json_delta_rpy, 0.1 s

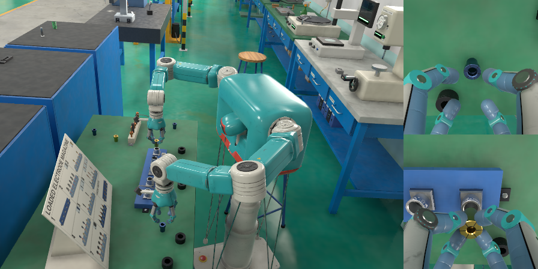R 404 -193 97, -1 2 -100, -89 -45 0, 15, tips 0 -14 121, 15 0 121, 0 14 122, -14 0 121. L 471 264 73, 1 -1 -100, 44 -90 1, 37, tips 0 26 123, 25 0 123, 0 -25 123, -26 0 123. Base. Camera 672 1128 936, -30 -81 -51, -95 31 7

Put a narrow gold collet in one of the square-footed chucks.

{"right": {"position": {"x": -0.4, "y": 0.0, "z": -2.3}, "rotation": {"roll": -0.4, "pitch": 0.3, "yaw": 0.0}, "grip": 0.00}, "left": {"position": {"x": 0.3, "y": -0.1, "z": -2.6}}}
